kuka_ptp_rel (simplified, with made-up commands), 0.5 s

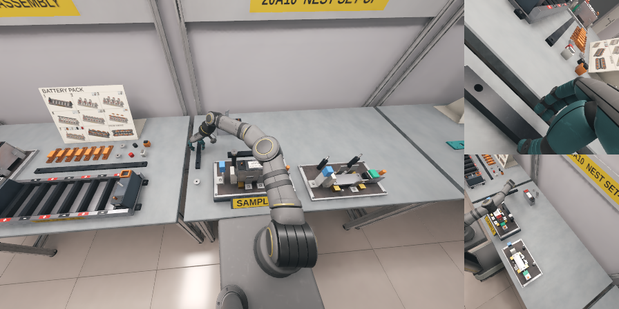R joints 7 79 64 52 -32 55 -61, 565 283 41, 0 0 -100, 4 100 0, 37, tips 13 15 104, 18 64 106, 3 64 105. Torso joints 577. Base. Head -6 53. Camera 15 152 691, 60 -6 -80, -10 -100 0

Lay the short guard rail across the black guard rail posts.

PTP_REL {A1 -0.59, A2 0.98, A3 -0.27, A4 -1.08, A5 -0.03, A6 -0.16, A7 -0.61}
GRIP(36.9)
